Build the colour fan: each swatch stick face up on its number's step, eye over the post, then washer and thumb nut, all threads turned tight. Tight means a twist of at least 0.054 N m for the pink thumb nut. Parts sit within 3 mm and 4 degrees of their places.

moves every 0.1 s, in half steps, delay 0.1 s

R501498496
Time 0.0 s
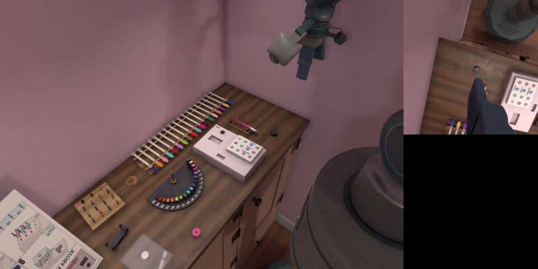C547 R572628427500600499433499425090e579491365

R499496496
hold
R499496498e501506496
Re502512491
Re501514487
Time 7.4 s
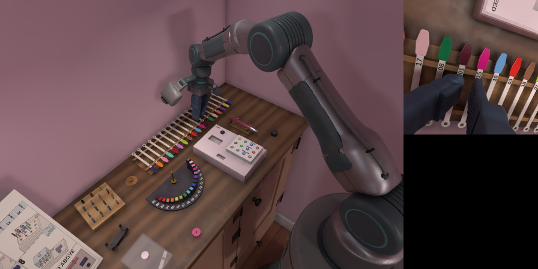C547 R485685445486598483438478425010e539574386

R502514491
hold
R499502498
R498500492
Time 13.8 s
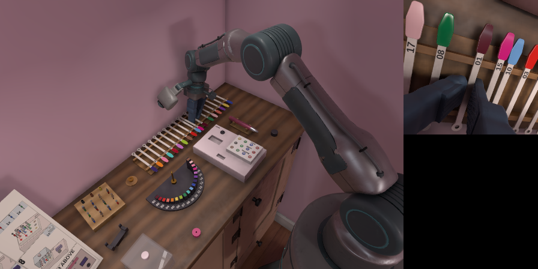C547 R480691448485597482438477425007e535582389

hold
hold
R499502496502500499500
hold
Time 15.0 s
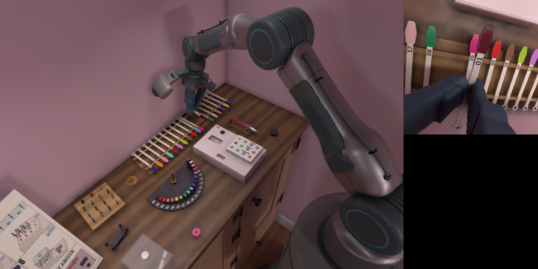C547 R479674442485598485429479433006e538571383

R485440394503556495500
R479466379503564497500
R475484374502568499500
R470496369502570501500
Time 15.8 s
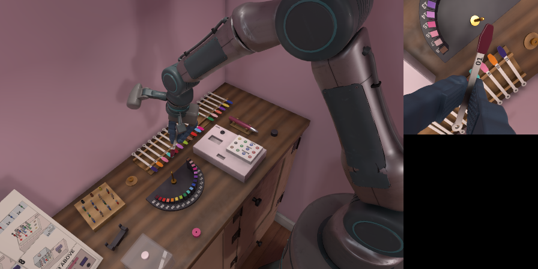C547 R468663394481598507403480516006e542543347

R457500389501564510500
R461510407499554511500
R469520428498542509500
R479534452498528507500
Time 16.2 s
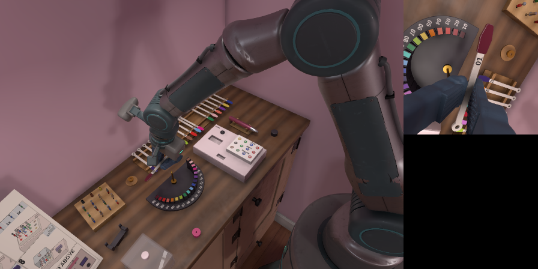C547 R460665373479597516420474554006e540540334

R488542468499518504500
R496536485
R501522496
R504508501
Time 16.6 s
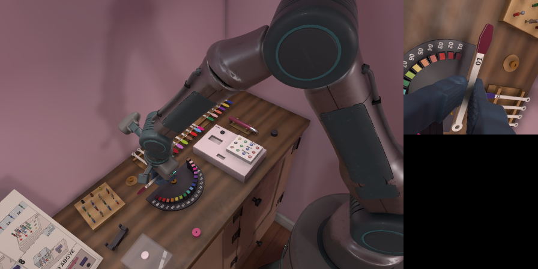C547 R457673367479596518427472563006e534543332

hold
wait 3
R502498501
R503498503
hold
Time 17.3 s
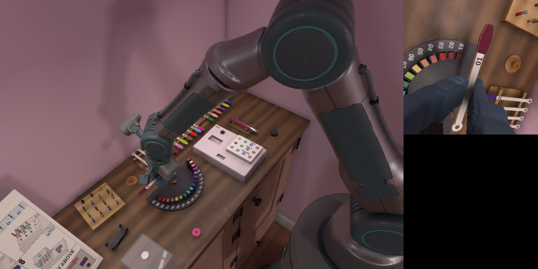C547 R457673368479596518427472562006e533543333

hold
hold
R504508501
R506516500
R506514500498500501500
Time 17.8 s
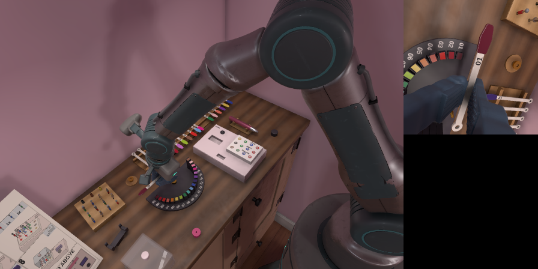C547 R457675368479596518427472562006e533543333

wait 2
R502496499
hold
R503500497
R505502497
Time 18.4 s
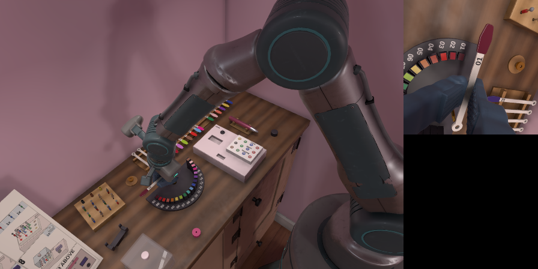C547 R457676368479596517427473563006e532544334

R505506497
R504508499
R504508499
R504508501
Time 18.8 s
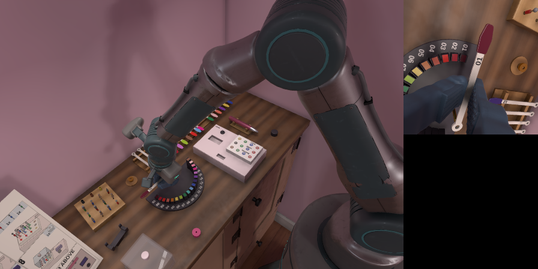C547 R458678368479596517427473563006e531544334

R502506499
R502504499
R502502499
hold
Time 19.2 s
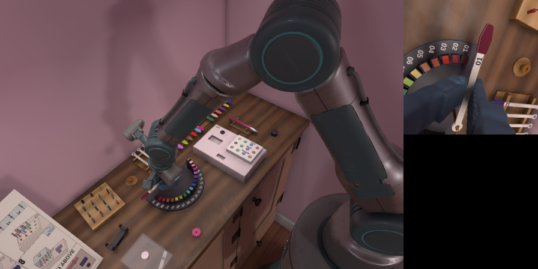C547 R458679368479596517427473563006e530545334

hold
hold
R502506499
R502512499
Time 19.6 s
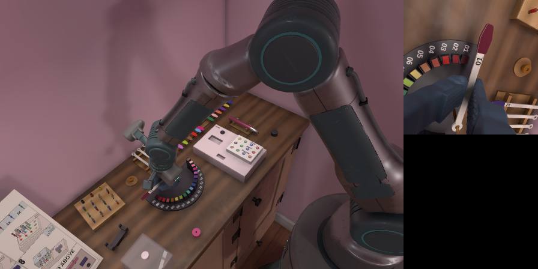C547 R458680368479596517427473563006e530545334

R504514499
R504512499
R502512499499500498500
R502512499
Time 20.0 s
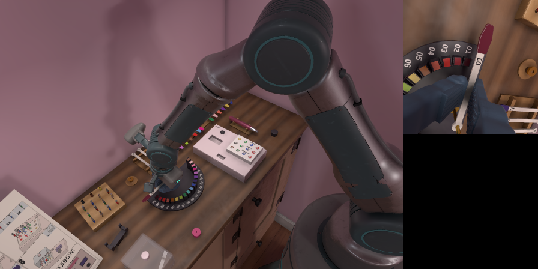C547 R458683367479596517427473563006e528547335

R502512499498500499500
R504514499
R502514501498500499500
R502512499
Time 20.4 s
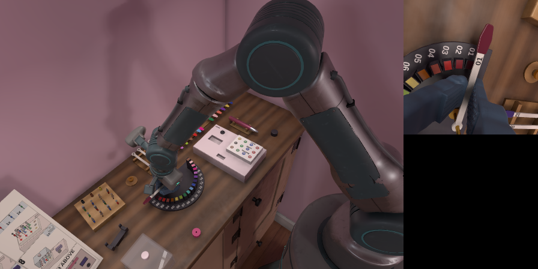C547 R458687367480597516426475563006e526549336

R502512499498500499500
R504512499497500497500
hold
R502502501500500500504
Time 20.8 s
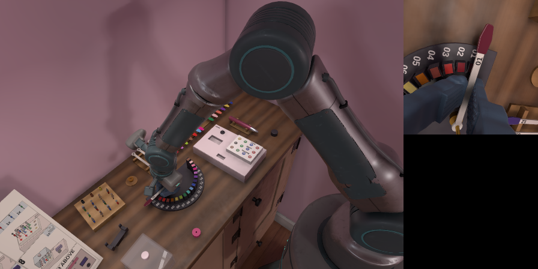C547 R458690367483597514426478563006e524551337

hold
hold
hold
hold
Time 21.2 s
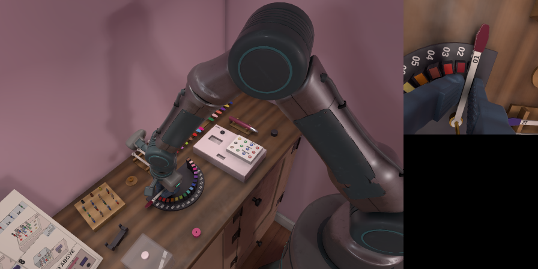C547 R458690368482597514426477563010e523551337

hold
R504484499
R504466499
R502440499
R502420499
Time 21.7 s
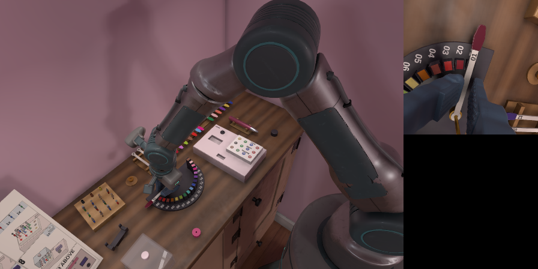C547 R458686367482597514426477563010e525549337

R503410503499496498500
R505414511499490498500
R505438526499480496500
R507464542499466496500
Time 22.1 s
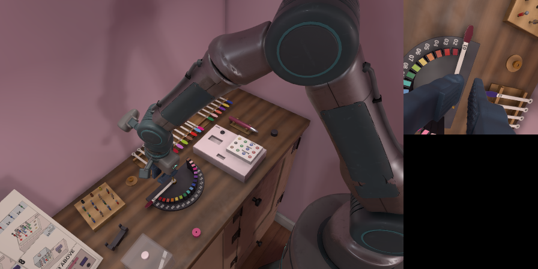C547 R458669369482598513423478560010e535542334

R505486559498450494500
R507494575498436494500
R504498588498422494500
R502498595499414496500
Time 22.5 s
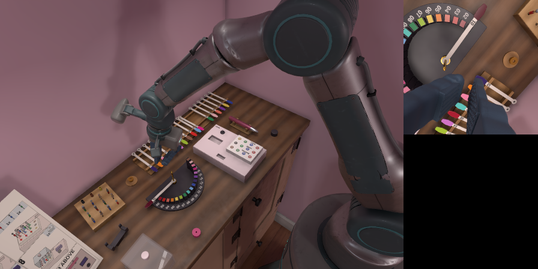C547 R459666382483598505405482526010e536543340

R499498598499412498500
R494500597498412501500
R491510591497416505500
R487524586498422507500
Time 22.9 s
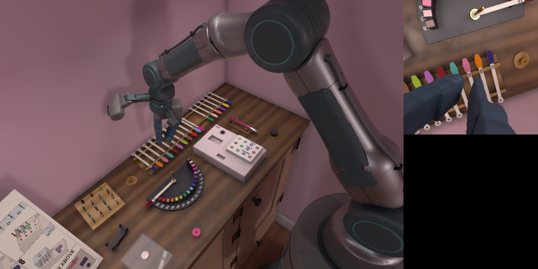C547 R457666402485599492408483465010e532551354

R488542571498434507500
R489556554500448506500
R493560535499464504500
R495552522499478504500
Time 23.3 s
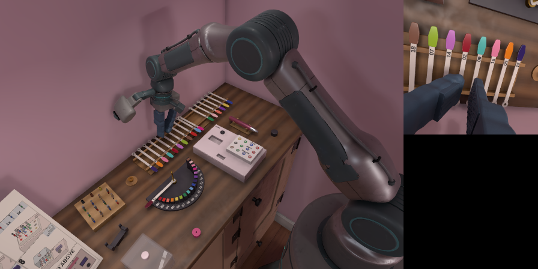C547 R455676416486598484433478429010e526566368

R499538511
R501522502
hold
R501500498
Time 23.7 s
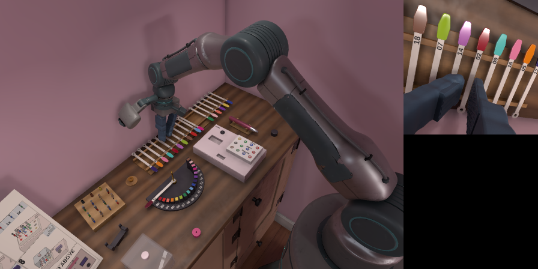C547 R454684418486597482438477425010e524572372

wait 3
R501498498
R501498496
hold
hold
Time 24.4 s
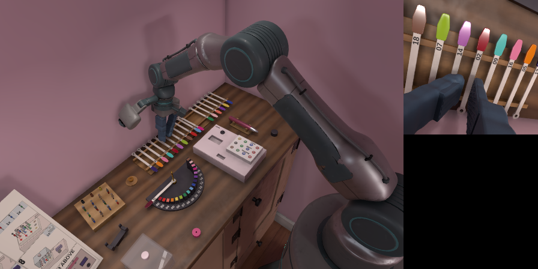C547 R454684418485597482437477426010e523572372

hold
R511502501
R519508503502498499500
R526510504
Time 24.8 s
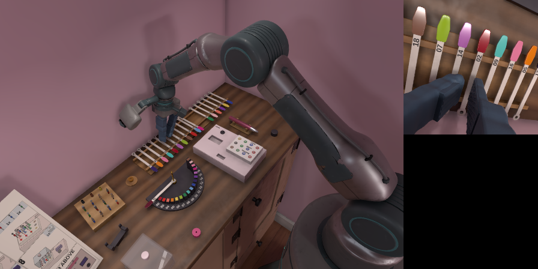C547 R455684418486597482437477425010e524572372

R526510504
R518512504
R509514502
R508510508
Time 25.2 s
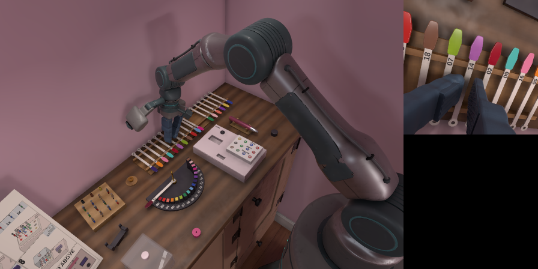C547 R459687419486597483438478425010e525572373

R514502515
R514496513
R504492501
R483486490
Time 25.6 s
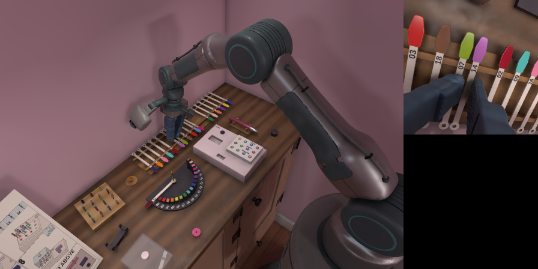C547 R461688422486597483438478425010e526573375

R466482480
R457488472
R463498470
R478508479
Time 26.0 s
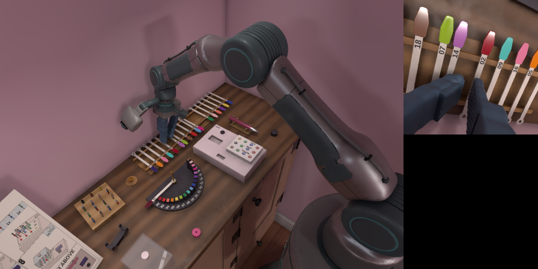C547 R454686418486598483438478425010e523573373

R494512491
R502516499
R502516499
R502516499
